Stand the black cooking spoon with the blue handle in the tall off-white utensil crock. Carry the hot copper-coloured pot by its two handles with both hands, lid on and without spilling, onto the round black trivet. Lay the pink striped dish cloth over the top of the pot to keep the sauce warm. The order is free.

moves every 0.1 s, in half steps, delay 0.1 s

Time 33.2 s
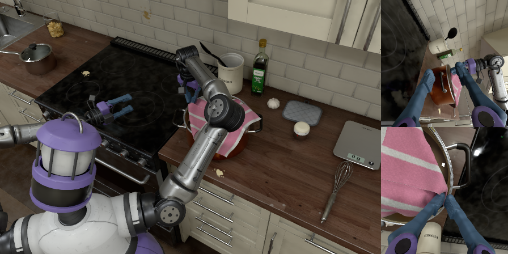C546 R484723501500600500417500556002e512669426 L423716497580509560512401498046e313691422

R512500545e488524535
R513502547e481522537
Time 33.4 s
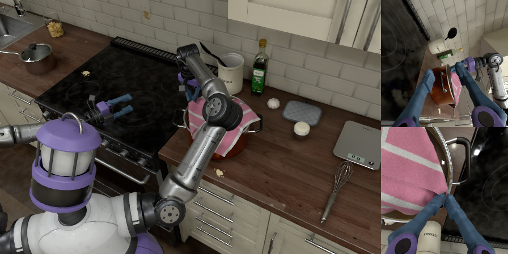C546 R485723505500600500417500556002e510672430 L423716497580509560512401498046e313691422

R510502541
R506500531
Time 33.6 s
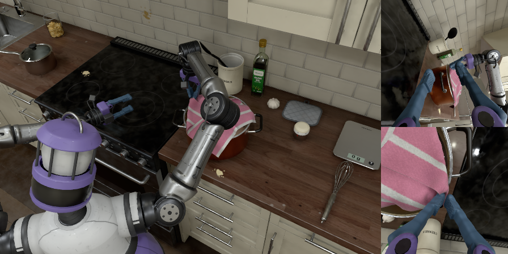C546 R487723510500600500417500556002e508674434 L423716497580509560512401498046e313691422

hold
R501500504
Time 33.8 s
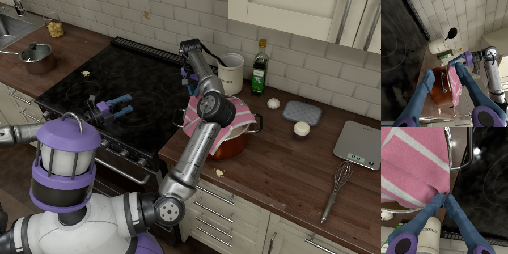C546 R487723513500600500417500556002e506674436 L423716497580509560512401498046e313691422

L500500500
hold
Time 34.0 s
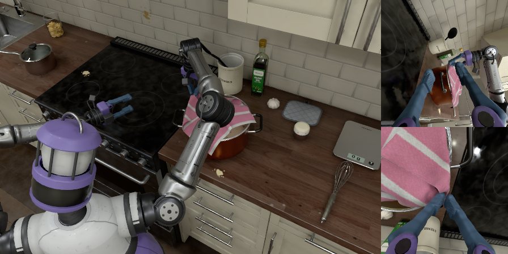C546 R487723513500600500417500555002e506674436 L423716497580509560512401498046e313691422

hold
R500500500500500500540
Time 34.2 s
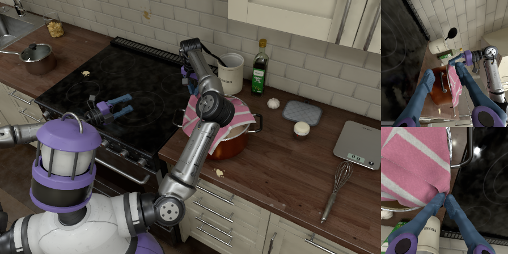C546 R487723513500600500417500556002e506674436 L423716497580509560512401498046e313691422

R500500500500500500540
R500500500500500500540
R500500500500500500540
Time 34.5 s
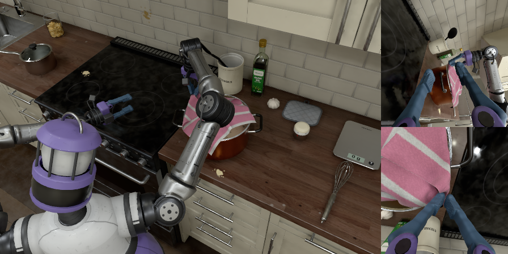C546 R487723513500600500417500556008e506674436 L423716497580509560512401498046e313691422

R500500500500500500527
hold
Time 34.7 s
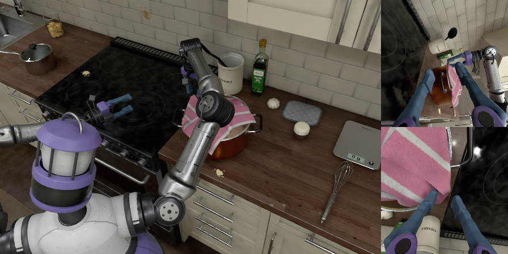C546 R487723513500600500417500556044e506674436 L423716497580509560512401498046e313691422

R500496500
R496476499
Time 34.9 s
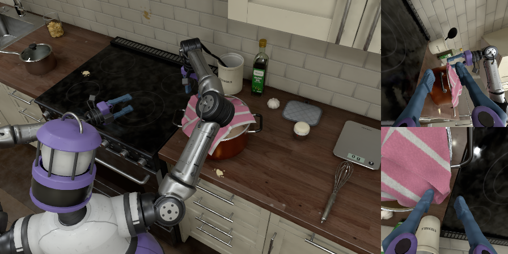C546 R487723513500600500417500556045e506674436 L423716497580509560512401498046e313691422

R489452497
R479428490
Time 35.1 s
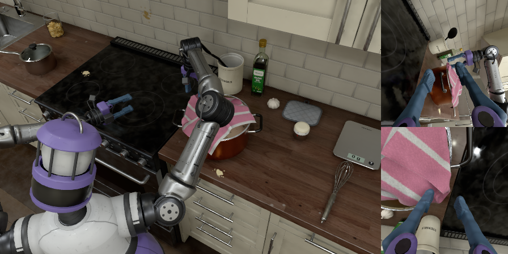C546 R487721513500600500417500556045e505674436 L423716497580509560512401498046e313691422

R469414480
R460418461
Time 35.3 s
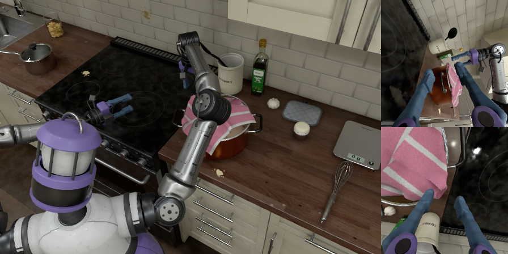C546 R484711512500600500417500556045e501669434 L423716497580509560512401498046e313691422

R454430444
R451444433e511468457
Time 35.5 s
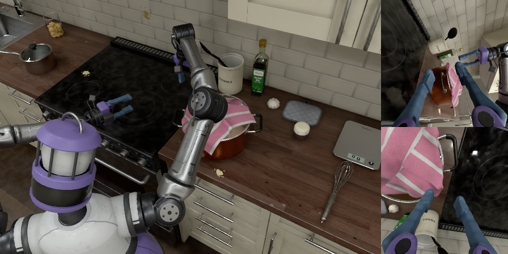C546 R479702507500600500417500556045e501665430 L423716497580509559512401498046e313691422

R453458431e515474459
R466472444
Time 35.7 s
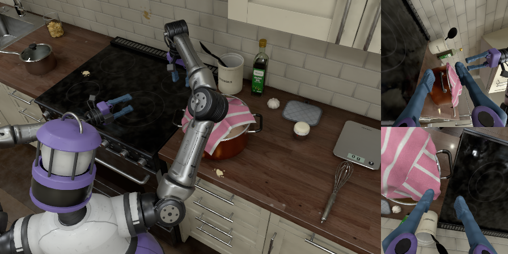C546 R474697499500600501417500555045e502662426 L423716497580509559512401498046e313691422

R476480462
R487490482
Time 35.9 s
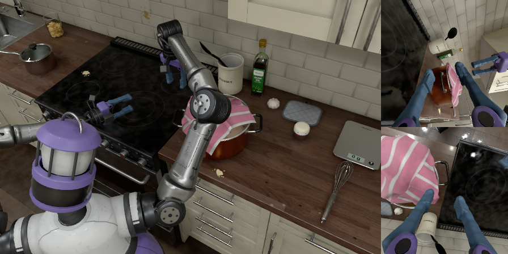C546 R470694493500600501417500556045e503660423 L423716497580509559512401498046e313691422

hold
hold
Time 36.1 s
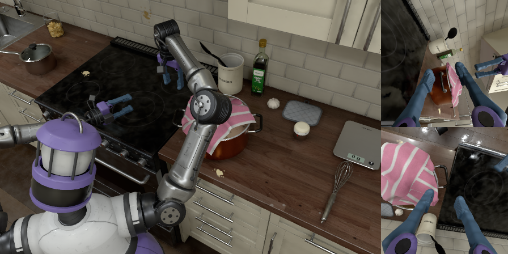C546 R469693492500600500417500556045e503660422 L423716497580509560512401498046e313691422

hold
hold
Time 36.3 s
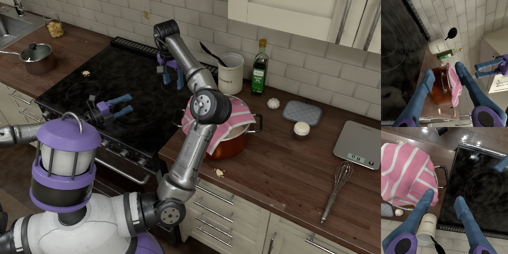C546 R469693492500600500417500556045e503660423 L423716497580509560512401498046e313691422

hold
hold
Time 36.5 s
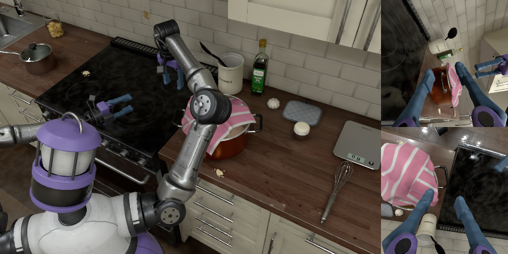C546 R469693492500600500417500556045e503660423 L423716497580509560512401498046e313691422

hold
hold
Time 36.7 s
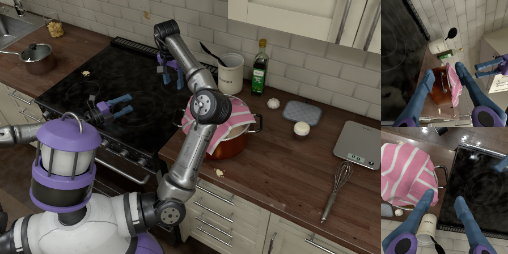C546 R469693492500600500417500556045e503660423 L423716497580509560512401498046e313691422

hold
hold
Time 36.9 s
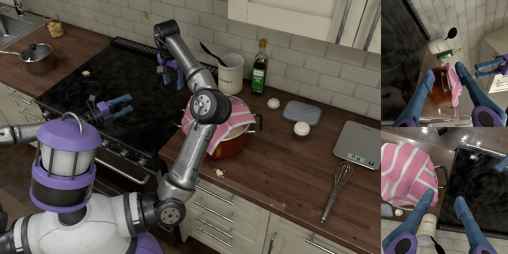C546 R469693492500600500417500556045e503660423 L423716497580509560512401498046e313691422

hold
hold
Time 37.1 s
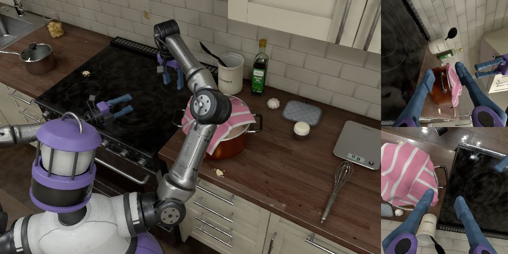C546 R469693492500600500417500556045e503660423 L423716497580509560512401498046e313691422

done
